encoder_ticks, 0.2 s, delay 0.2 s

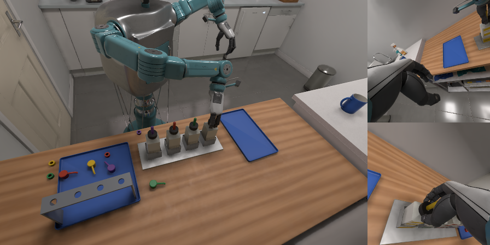R joints 104 15 -105 77 69 -101 125, 579 -152 153, 0 0 -100, 43 -90 0, 29, tips 9 24 124, 25 68 125, 7 70 125. L joints 143 66 -115 140 80 -76 73, 402 238 278, 0 0 -100, -100 1 0, 46, tips 15 -16 124, 23 -77 125, 6 -77 126. Torso joints 310. Base. Camera 719 -676 710, -32 59 -75, 82 57 10
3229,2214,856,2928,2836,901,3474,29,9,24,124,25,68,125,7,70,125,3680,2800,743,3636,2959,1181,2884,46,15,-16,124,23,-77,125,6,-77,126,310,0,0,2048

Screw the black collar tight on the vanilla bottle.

3231,2213,859,2924,2840,895,3476,34,9,22,124,25,70,125,8,72,125,3680,2800,743,3636,2959,1181,2884,45,15,-16,124,23,-77,125,6,-77,126,310,0,0,2048
